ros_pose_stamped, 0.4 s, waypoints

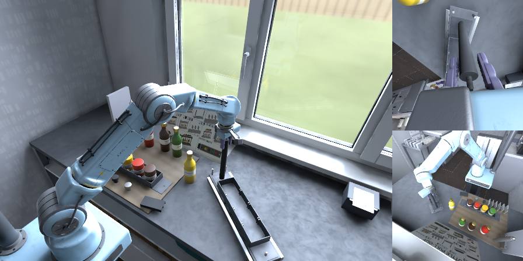R 640 -231 248, 0 0 -100, 96 -27 0, 34. Base. Camera -82 -539 886, 69 43 -58, 54 -84 1
pose: {position: {x: 0.6399, y: -0.2306, z: 0.2479}, orientation: {x: 0.797, y: 0.603, z: 0.000, w: 0.001}}
gripper: {position: 0.0339}
base: {forward: 0.0000, left: 0.0000, turn_left: 0.000}

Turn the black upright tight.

pose: {position: {x: 0.6426, y: -0.2406, z: 0.2480}, orientation: {x: 0.544, y: 0.839, z: -0.001, w: 0.001}}
